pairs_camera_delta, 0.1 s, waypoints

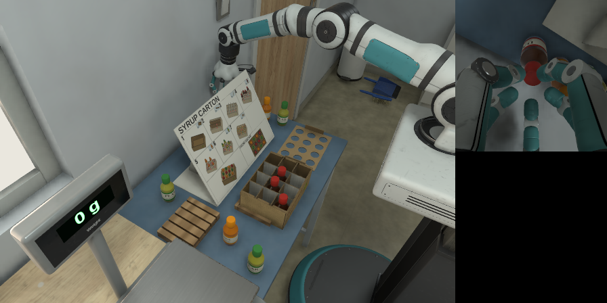R -12 -237 1322, -8 69 72, -83 35 -44, 32, tips 0 -24 147, 23 -8 147, 14 20 147, -14 20 146, -23 -8 146. Base. Camera 870, 1 -73 -69

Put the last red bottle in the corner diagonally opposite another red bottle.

position x=+1 y=+9 z=+8 thumb thumb_x=+0 thumb_y=+0 thumb_z=+0 index index_x=-1 index_y=+0 index_z=+0 middle middle_x=+0 middle_y=+0 middle_z=+0 ring ring_x=+0 ring_y=+0 ring_z=+0 little little_x=+0 little_y=+0 little_z=+0 | base forward=+1 left=+0 turn_left=+0.0
